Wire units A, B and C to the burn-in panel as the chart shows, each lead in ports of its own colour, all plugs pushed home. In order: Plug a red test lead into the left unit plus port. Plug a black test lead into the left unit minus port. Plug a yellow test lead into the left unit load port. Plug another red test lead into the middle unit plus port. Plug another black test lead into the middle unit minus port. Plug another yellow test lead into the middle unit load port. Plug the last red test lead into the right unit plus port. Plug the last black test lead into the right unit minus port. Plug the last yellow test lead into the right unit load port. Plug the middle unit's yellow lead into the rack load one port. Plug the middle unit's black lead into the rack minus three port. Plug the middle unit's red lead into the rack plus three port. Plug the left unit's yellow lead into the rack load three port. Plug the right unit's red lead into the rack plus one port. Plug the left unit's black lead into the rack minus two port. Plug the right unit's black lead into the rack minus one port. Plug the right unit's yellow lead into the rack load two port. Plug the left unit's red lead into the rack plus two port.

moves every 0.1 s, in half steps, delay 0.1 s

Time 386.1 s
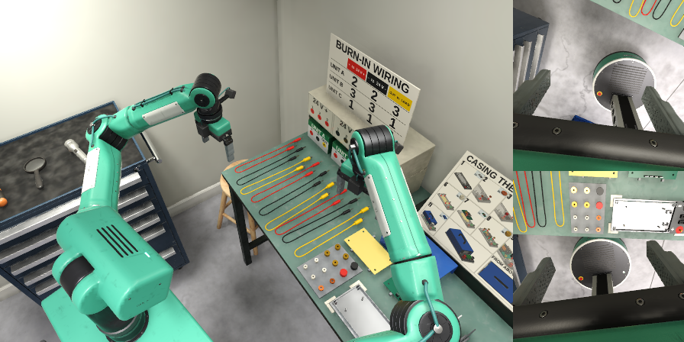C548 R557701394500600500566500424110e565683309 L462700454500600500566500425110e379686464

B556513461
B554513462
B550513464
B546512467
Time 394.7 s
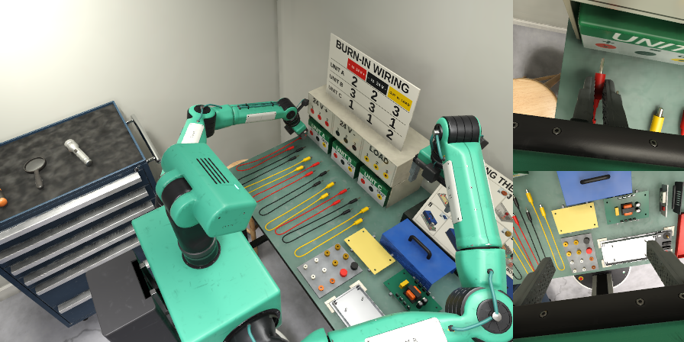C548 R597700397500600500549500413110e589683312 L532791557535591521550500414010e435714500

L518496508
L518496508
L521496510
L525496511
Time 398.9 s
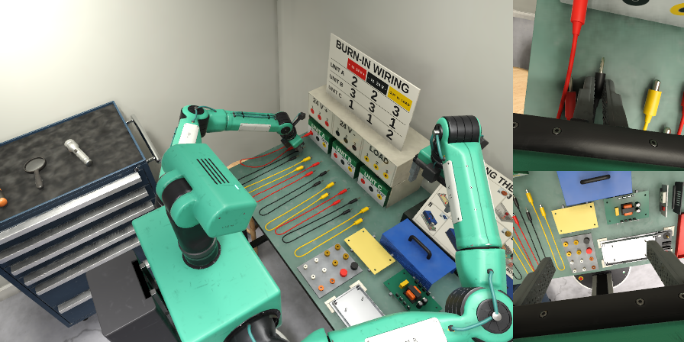C548 R597700397500600500549500413110e589683312 L526800545535591521550501414010e427714500

hold
L500496498
L500494498
L500478498
L503460497
L520456496
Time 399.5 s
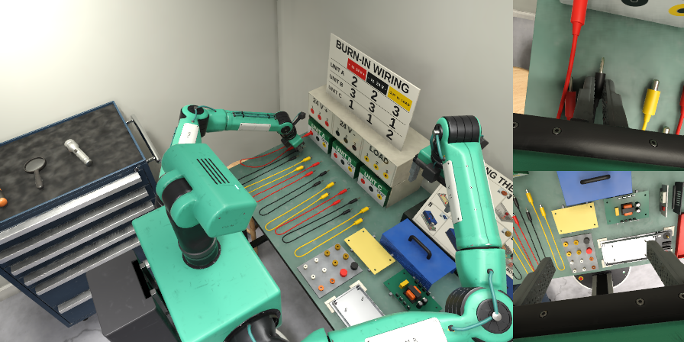C548 R597700397500600500549500413110e589683312 L526797545535591521550500414010e426713500

L536464496
L543478499
L539490502
L523496501
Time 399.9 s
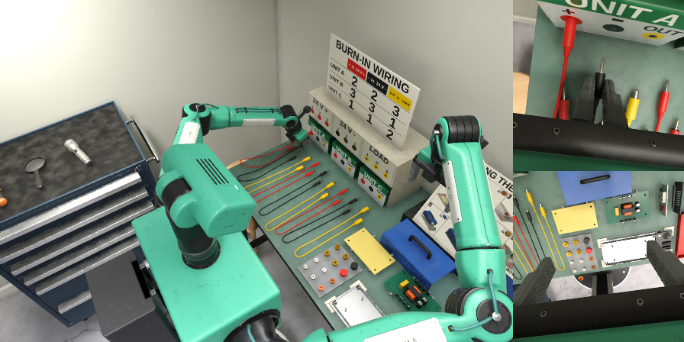C548 R597700397500600500549500413110e589683312 L533791545535591521550500414010e432713500

hold
hold
hold
hold
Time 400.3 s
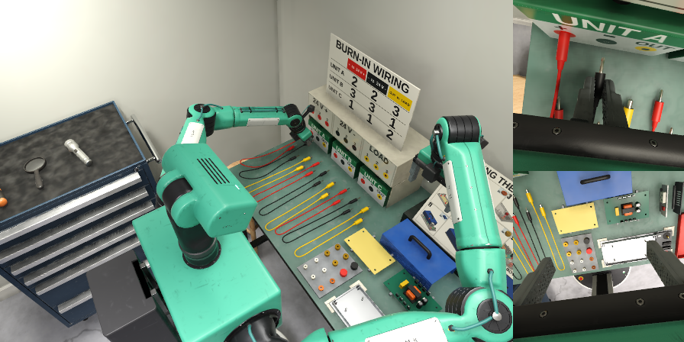C548 R597700397500600500549500413110e589683312 L535791545535591521550500414010e433713500

hold
L509500502
L518500506
L520498508
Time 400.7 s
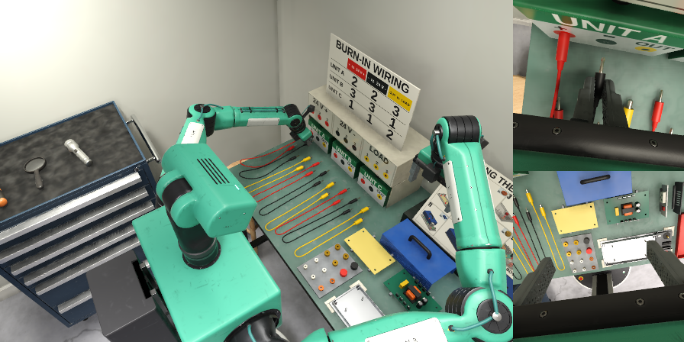C548 R597700397500600500549500413110e589683312 L536791546535591521550500414010e436714500

L518496508
L518496508
L519496510
L525498511
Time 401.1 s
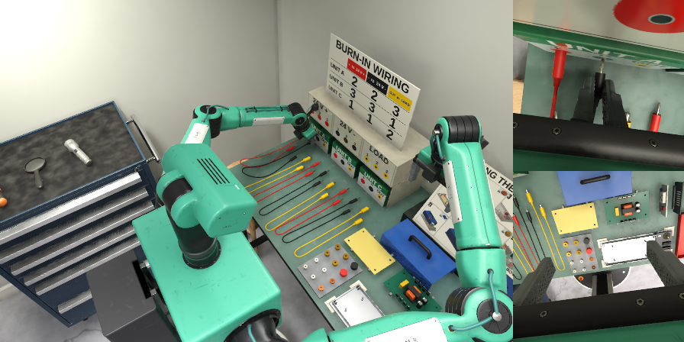C548 R597700397500600500549500413110e589683312 L540791548535592521550500414010e440715499

L525498513
L518498508
hold
hold
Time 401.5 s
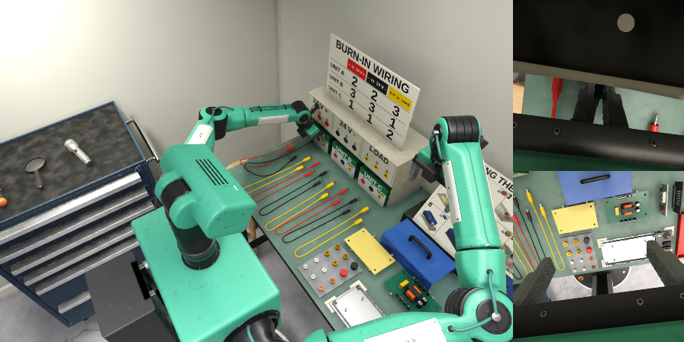C548 R597700397500600500549500413110e589683313 L543791550534592520550500414010e444716498

hold
L504498501
L500498498502500498515
hold
hold
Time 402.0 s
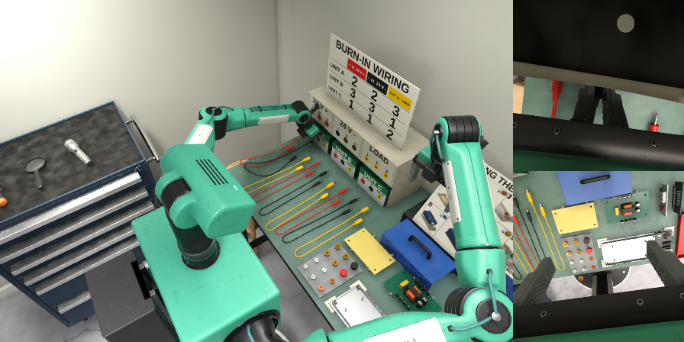C548 R597701397500600500549500413110e589683312 L543791550534592520550500413024e444716499

hold
L495492495
L485478487e484484503
L474464475
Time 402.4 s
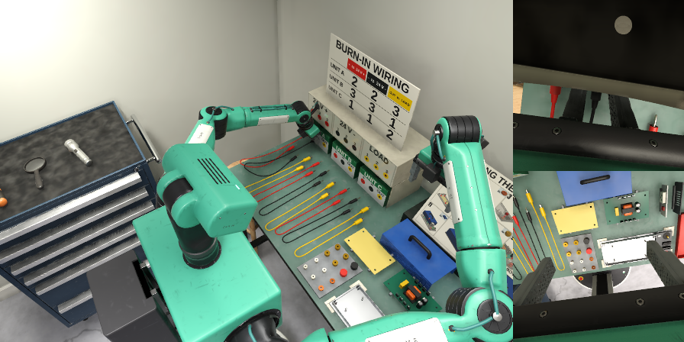C548 R597700397500600500549500413110e589683312 L543791550535592520550500414025e442714499

L466466448500502500500
L465486422500506500500
L465504411500506500500
L466518419500506500500
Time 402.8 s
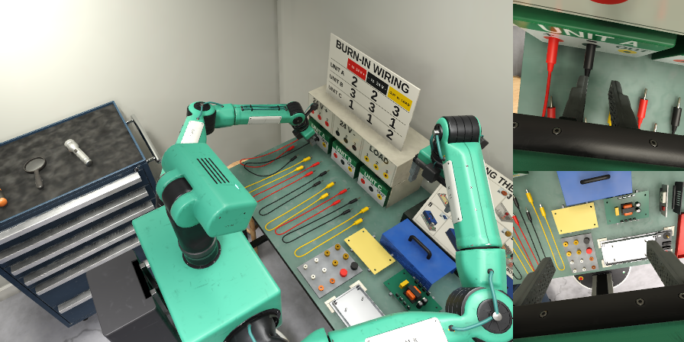C548 R597700397500600500549500413110e589683312 L536786538536591520548501412025e429711501

L472532445
L480538472
L487526488
L495508495
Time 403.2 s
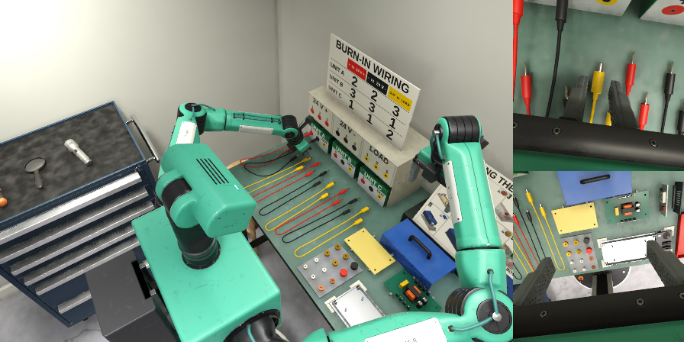C548 R597700397500600500549500413110e589683312 L531793528536591520547501411025e425712500

hold
hold
L504510499
L506524501e522508499
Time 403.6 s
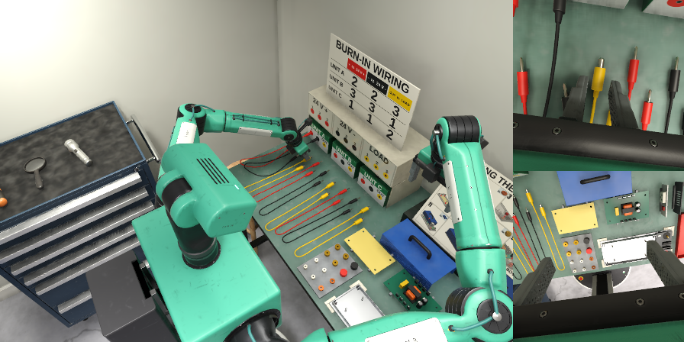C548 R597700397500600500549500413110e589683312 L531794528536591519546501411025e426713500

L506528501
L506522501
L504512499
hold
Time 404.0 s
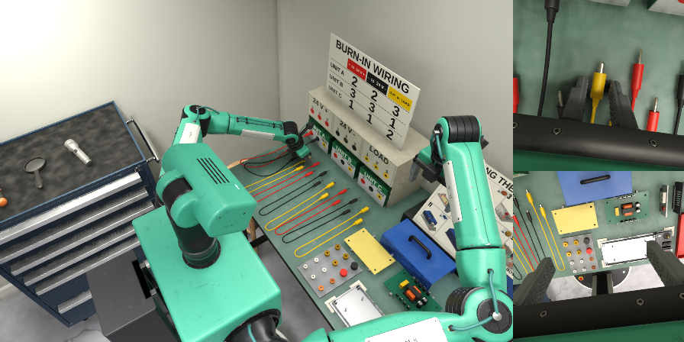C548 R597700397500600500549500413110e589683312 L533800529536591519546501411025e429714500

L498498498500500500483
hold
hold
hold
hold
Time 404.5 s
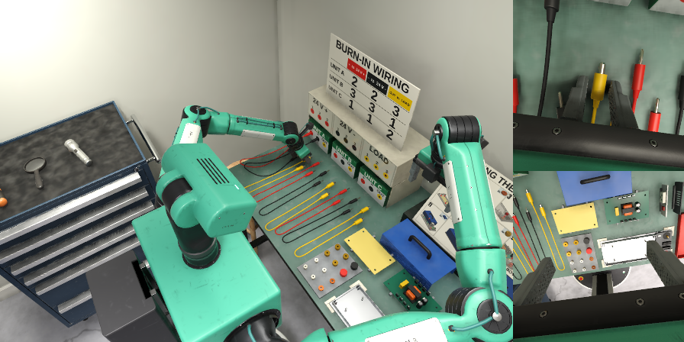C548 R597700397500600500549500413110e589683312 L532800529536591519546500411014e428714500

hold
hold
L500498498500500500494
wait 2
L502476498
L506458501
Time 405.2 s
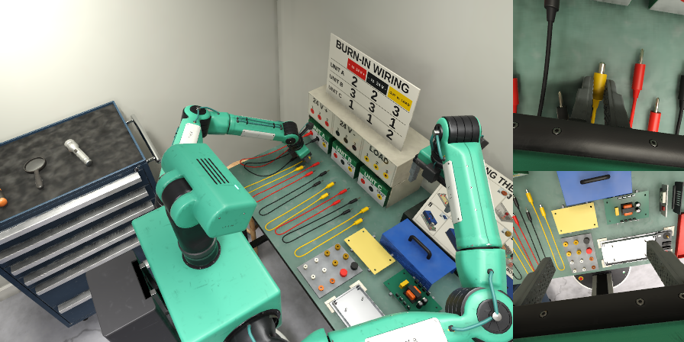C548 R597701397500600500549500413110e589683312 L532799529536592519546500411013e428714500

L521454514500496500500
L538466525500494500500
L545480529502494500500
L540492524502494500500
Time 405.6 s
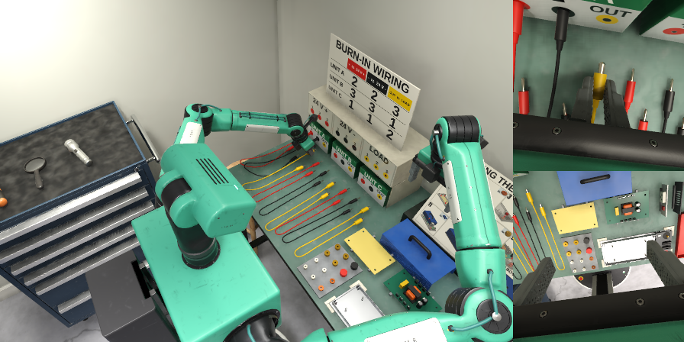C548 R597700397500600500549500413110e589683312 L539792534535592520549500413013e434713500

L523496511
hold
hold
hold
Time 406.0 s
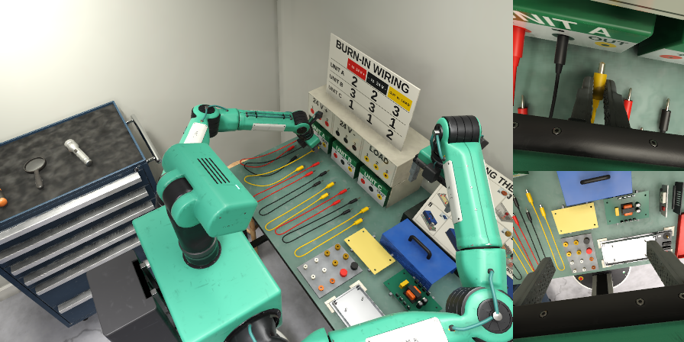C548 R597700397500600500549500413110e589683312 L542792536535591521551501414013e437714500

L500498498
hold
L504498501
L514496507
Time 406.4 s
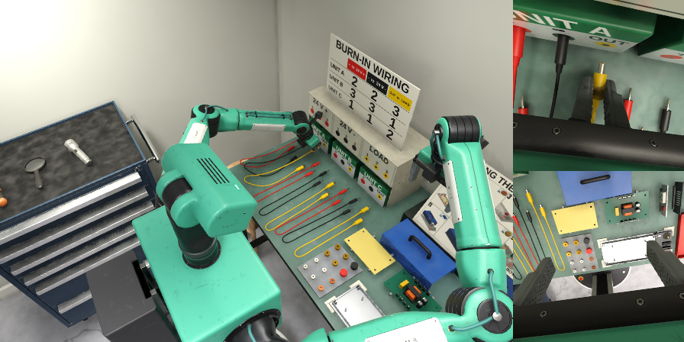C548 R597700397500600500549500413110e589683312 L542792536535591521551501414013e437714500

L521496510
L521496510e534500497
L518498506
L516496507
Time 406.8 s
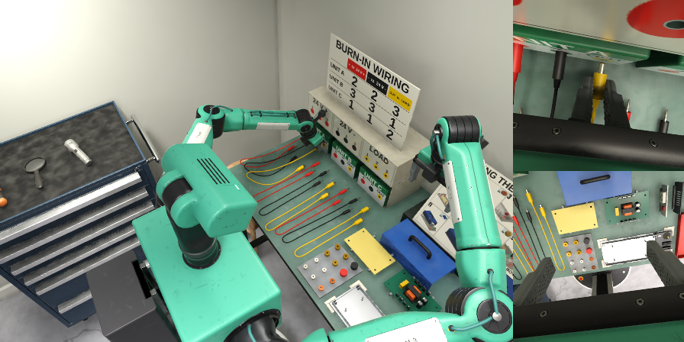C548 R597701397500600500549500413110e589683312 L547792538535591521551500414013e443714499

L514496507
L518496508
L518496508
L516496507
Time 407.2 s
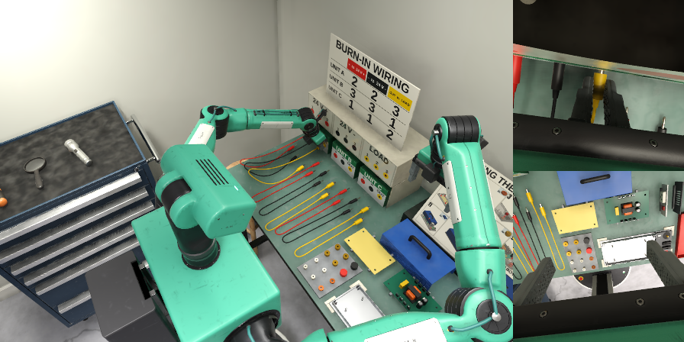C548 R597700397500600500549500413110e589683313 L549792540534592520550500414013e446715498

hold
hold
L504498501
L500498500502500498515
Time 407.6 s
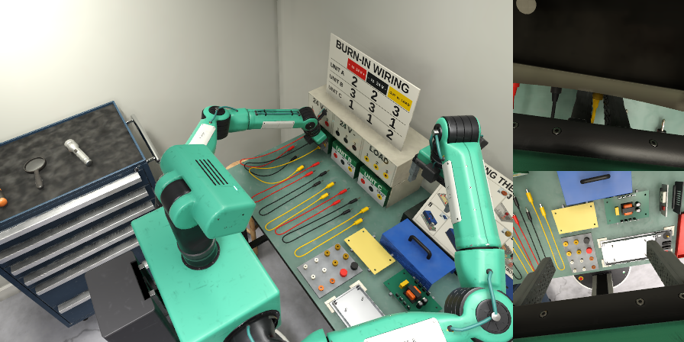C548 R597700397500600500549500413110e589683313 L549792540534592520550500414013e447715498

L500498500502500498510
L500498498
hold
L495492495
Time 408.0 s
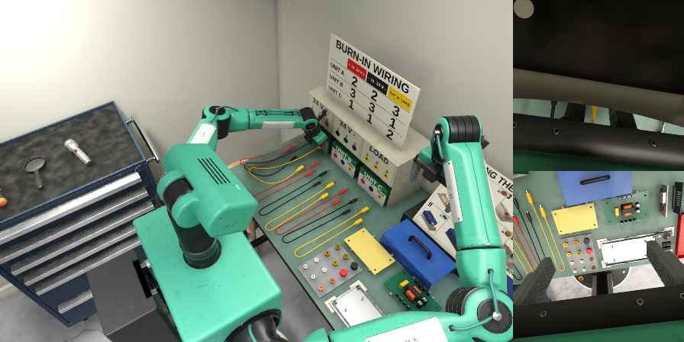C548 R597701397500600500549500413110e589683312 L550792540535592521550500414023e446715499

L488478490
L479464480
L475468452
L476482427
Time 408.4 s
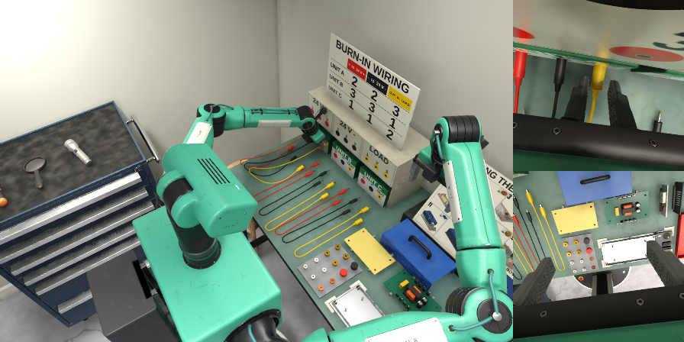C548 R597700397500600500549500413110e589683312 L546787535535591521551501414023e440712500

L478504419500502500500
L479520429e484498501
L481532451e494506499
L484534475
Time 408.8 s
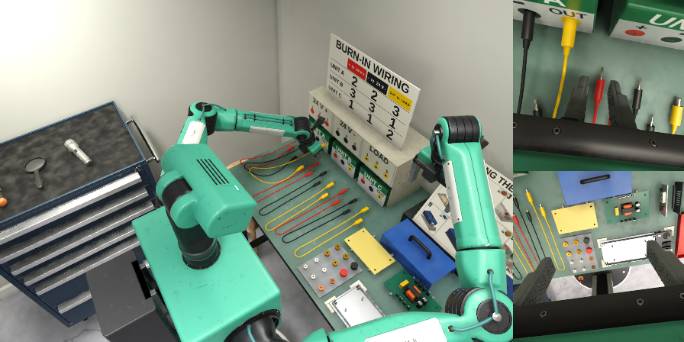C548 R597700397500600500549500413110e589683312 L542790522535591521550501413023e434712500

L490524490
hold
hold
L499496496
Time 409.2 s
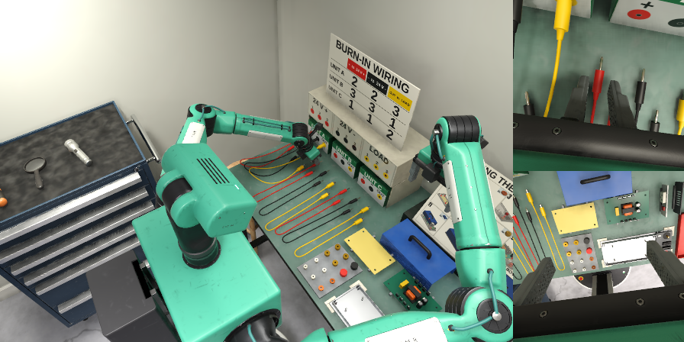C548 R597700397500600500549500413110e589683312 L541794521535591521550501413023e434713500

L499500496
L500510498
L502522500500498500500
L504526501
L504522501
